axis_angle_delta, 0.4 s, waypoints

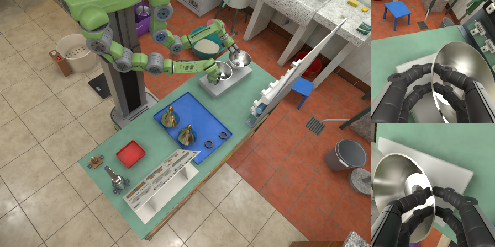R 478 341 143, 0 50 -87, 31 -83 -47, 0, tips 18 -6 145, 18 6 146, -18 5 146, -18 -6 146. L 411 641 136, 65 34 -68, 74 -50 46, 0, tips 18 6 145, 18 -6 146, -18 -6 145, -18 6 146. Base. Camera 970 -571 1356, -28 38 -88, 69 71 9

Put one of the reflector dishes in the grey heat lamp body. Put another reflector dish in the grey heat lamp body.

right position: 0.1 0.0 -0.9; rotation: 0.50 -0.76 -0.41 0.2; gripper: 0.1; thumb: 0.1 2.4 -1.5; index: 0.0 -3.5 -2.5; middle: -0.1 -3.4 -2.4; ring: 0.0 3.6 -2.4
left position: 0.0 0.0 -0.1; rotation: 0.57 -0.17 0.80 0.1; thumb: 0.0 -2.5 -1.5; index: 0.0 3.4 -2.4; middle: 0.0 3.4 -2.4; ring: 0.0 -3.5 -2.4
base: 0.0 0.0 0.0
